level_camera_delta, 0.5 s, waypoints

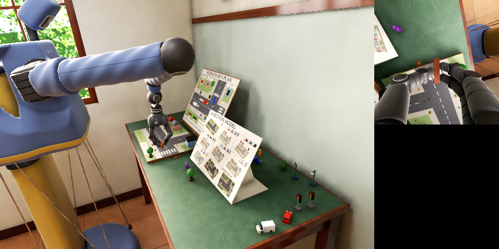R -199 589 1152, 0 100 -1, -100 0 2, 10, tips 0 -16 176, 15 15 178, -15 17 178. Base. Camera 702, -4 39 92, 100 10 0

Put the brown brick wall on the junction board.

R396508672501481500490t500507497i500493498m500495499 B500500500
